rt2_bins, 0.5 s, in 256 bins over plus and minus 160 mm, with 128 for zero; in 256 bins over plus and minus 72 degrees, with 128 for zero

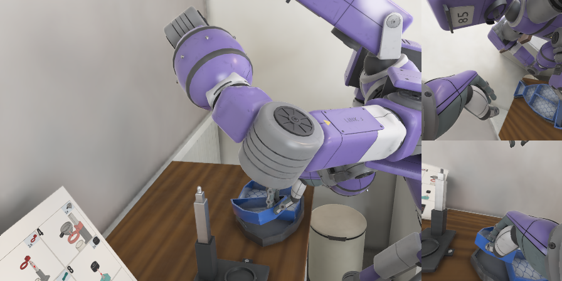R 322 129 893, 45 25 -86, 87 -35 35, 0, tips 17 41 123, 20 57 126, 5 52 124, -13 49 121. L 440 94 1172, 25 -37 -90, 46 86 -22, 16, tips 15 -31 125, 21 -63 125, 4 -62 125, -13 -63 121. Base. Camera 206 916 1417, 29 -87 -39, -96 -28 -8

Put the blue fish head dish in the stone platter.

0 124 127 128 127 128 120 255 127 127 129 127 128 127 128 128 128 128 129 129 128 128 128 128 128 128 211 128 128 128 128 128 128 128 128 128 128 128 128 128 128 128
